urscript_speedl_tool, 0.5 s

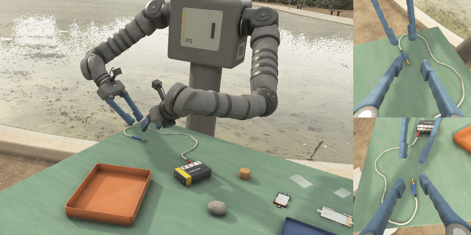R -128 451 1045, 67 62 -41, -51 0 -86, 33. L -62 451 993, -37 64 67, 87 0 48, 40. Camera 533, 2 39 92, 100 -6 0

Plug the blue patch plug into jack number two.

speedl(in_tool([-0.034, -0.001, 0.031, 0.06, 0.00, -0.04]), a=5) # right
rq_move(202) # right
speedl(in_tool([-0.011, -0.003, 0.024, 0.01, 0.00, -0.01]), a=5) # left
rq_move(254) # left
